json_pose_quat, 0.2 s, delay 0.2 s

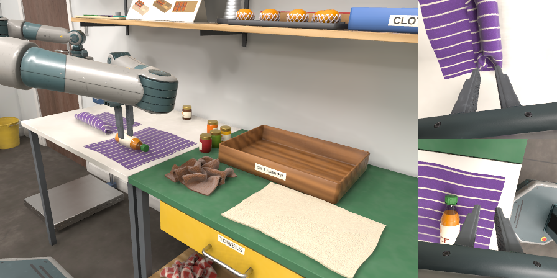R 471 -243 114, 1 1 -100, -100 2 -1, 28. L 639 329 155, 0 0 -100, -100 3 0, 28. Base. Camera -195 -1180 529, 72 59 -36, 64 -77 3
{"right": {"position": [0.471, -0.243, 0.114], "rotation": [0.007, -0.700, 0.715, 0.000], "gripper": 0.028}, "left": {"position": [0.639, 0.329, 0.155], "rotation": [0.001, -0.698, 0.716, 0.000], "gripper": 0.028}, "base": [0.000, 0.000, 0.000]}

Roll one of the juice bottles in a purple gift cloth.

{"right": {"position": [0.463, -0.257, 0.112], "rotation": [0.001, -0.700, 0.714, -0.001]}}
